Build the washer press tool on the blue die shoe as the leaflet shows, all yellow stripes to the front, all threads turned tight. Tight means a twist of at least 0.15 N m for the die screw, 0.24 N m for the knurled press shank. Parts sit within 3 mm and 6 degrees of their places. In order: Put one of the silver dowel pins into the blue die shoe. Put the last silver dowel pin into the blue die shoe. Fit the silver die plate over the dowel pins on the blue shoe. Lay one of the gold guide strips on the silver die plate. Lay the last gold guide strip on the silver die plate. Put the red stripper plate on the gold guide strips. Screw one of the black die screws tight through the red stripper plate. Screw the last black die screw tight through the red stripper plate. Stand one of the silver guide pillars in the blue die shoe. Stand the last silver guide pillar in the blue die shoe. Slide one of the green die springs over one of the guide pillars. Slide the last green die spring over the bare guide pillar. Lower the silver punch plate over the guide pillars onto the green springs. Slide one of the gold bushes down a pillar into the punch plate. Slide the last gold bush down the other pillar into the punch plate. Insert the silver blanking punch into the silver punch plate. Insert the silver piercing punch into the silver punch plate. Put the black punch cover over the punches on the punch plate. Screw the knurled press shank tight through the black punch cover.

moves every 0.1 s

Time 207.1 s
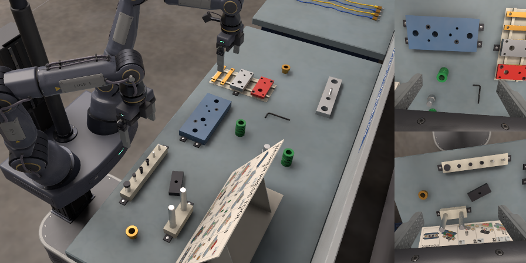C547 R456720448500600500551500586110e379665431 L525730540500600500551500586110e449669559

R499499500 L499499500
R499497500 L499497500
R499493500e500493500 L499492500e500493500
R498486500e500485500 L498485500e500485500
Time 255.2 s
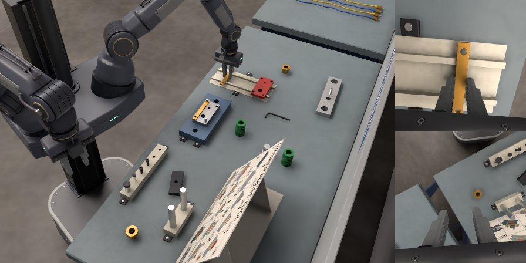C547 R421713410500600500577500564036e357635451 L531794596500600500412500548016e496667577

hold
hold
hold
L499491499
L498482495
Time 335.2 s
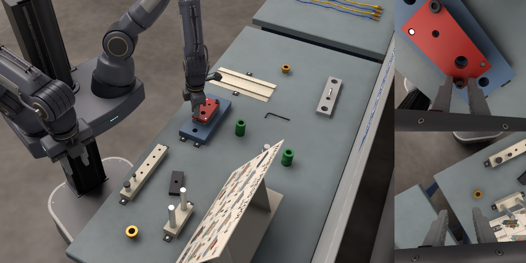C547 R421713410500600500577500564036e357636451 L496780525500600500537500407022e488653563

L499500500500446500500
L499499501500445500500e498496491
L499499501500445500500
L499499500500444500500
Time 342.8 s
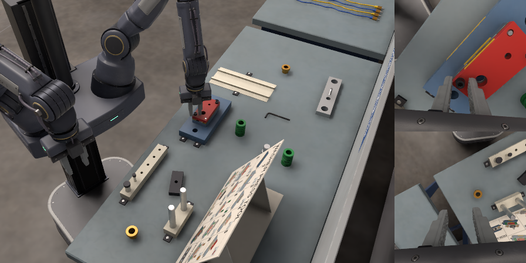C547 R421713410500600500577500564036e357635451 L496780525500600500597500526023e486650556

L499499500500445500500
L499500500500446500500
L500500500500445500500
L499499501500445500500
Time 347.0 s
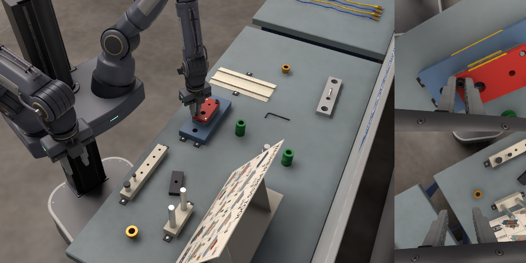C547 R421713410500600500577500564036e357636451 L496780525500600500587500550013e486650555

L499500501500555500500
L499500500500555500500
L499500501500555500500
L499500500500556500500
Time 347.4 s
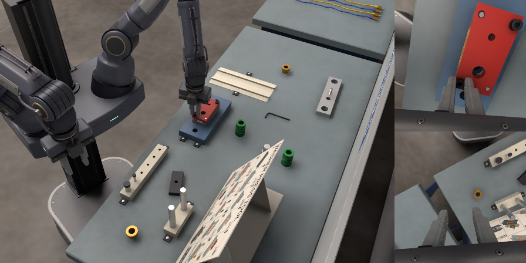C547 R421713410500600500577500564036e357636451 L496780525500600500592500460012e488652560

L499500500500556500500
L499500500500555500500
L500500501500552500500e504507512
L500499501500533500500
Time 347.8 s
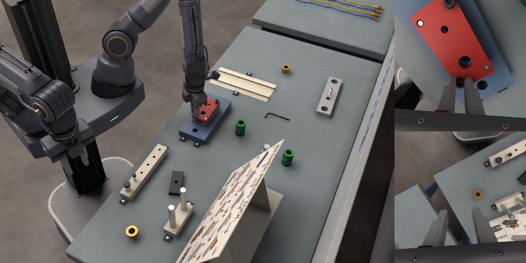C547 R421713410500600500577500564036e357636451 L496780525500600500534500406012e489654564

L500499500500512500500
hold
hold
L499500500499500499512
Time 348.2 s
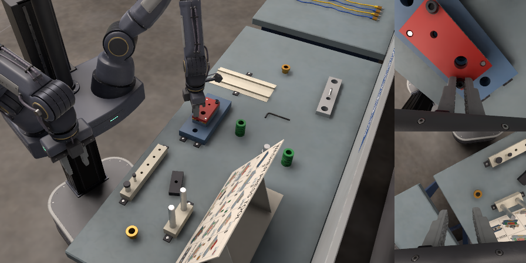C547 R421713410500600500577500564036e357636451 L496780525500600500524500403012e489655565

hold
L499499500500500500500
hold
L499498501
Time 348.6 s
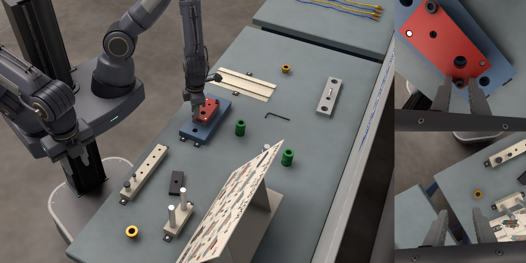C547 R421713410500600500577500564036e357636451 L496780525500600500524500403024e489654565

L499489501
L499480499
L498478493500497500500
L497480484500493500513
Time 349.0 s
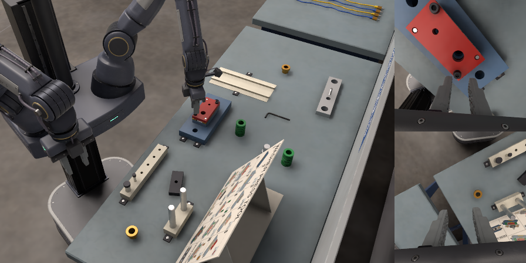C547 R421713410500600500577500564036e357636451 L496772523500600500527500404024e484650567

L497486470500488500500
L496490459500484500500
L495493455500483500500
L495493454500482500500
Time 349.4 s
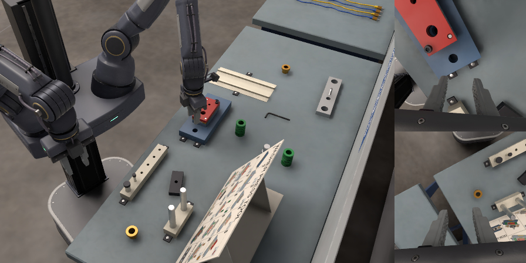C547 R421713410500600500577500564036e357636451 L494768508500600500546500411037e487651558

L494492454500481500500
L495492454499482500500
L495493454499482500500
L495493453500481500500
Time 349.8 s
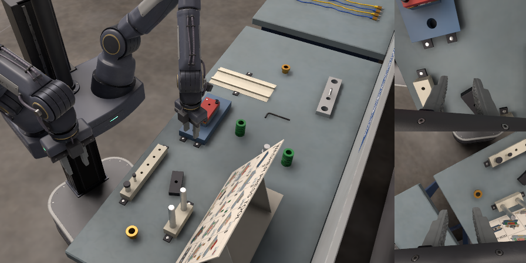C547 R421713410500600500577500564036e356636451 L492765484500600500571500430037e490654545

L495493454500482500500
L495492454500482500500e504511467
L495492454499481500500
L495493454499482499500
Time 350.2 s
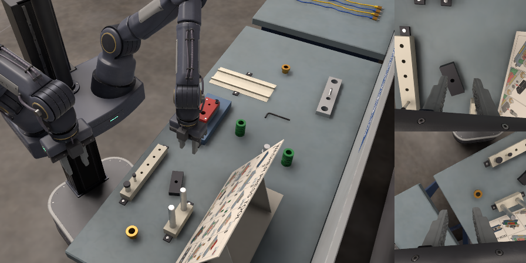C547 R421713410500600500577500564036e356635451 L490762464500600500588500453037e491658530

L495493453500482499500
L496492454500482500500
L496492455499482500500
L495493456499482500500
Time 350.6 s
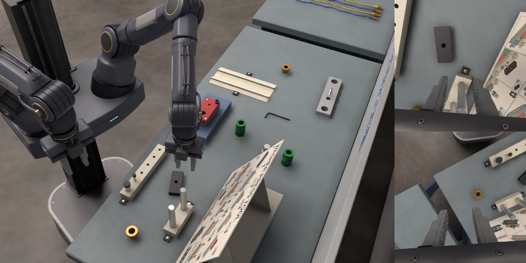C547 R421713410500600500577500564036e356635451 L488759443500600500598500479037e488663514

L495493459500483500500
L496494463500486499500
L497495473499490499500
L499497485499494500500
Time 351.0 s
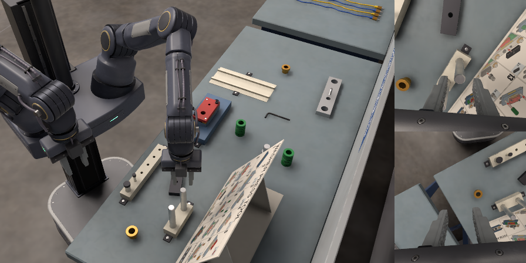C547 R421713410500600500577500564036e356635452 L486757429500600500600500497037e483668502

L500498494500497500500
L499499499500499500500
hold
hold
hold
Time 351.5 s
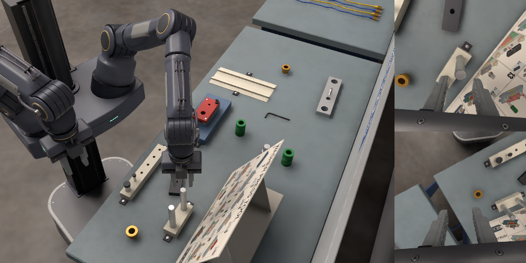C547 R421713410500600500577500564036e356635452 L486757427500600500600500500037e482669500

hold
hold
L500499502
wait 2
L500500501
hold
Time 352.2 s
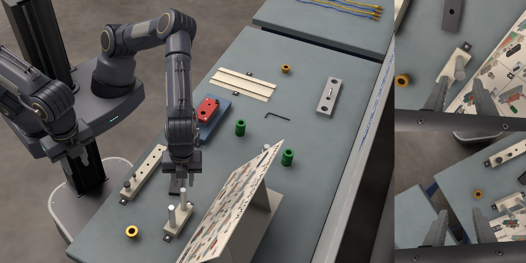C547 R421713410500600500577500564036e356635451 L486757428500600500600500500037e483669501

L500505501
L499513500
L498521500
L499525501
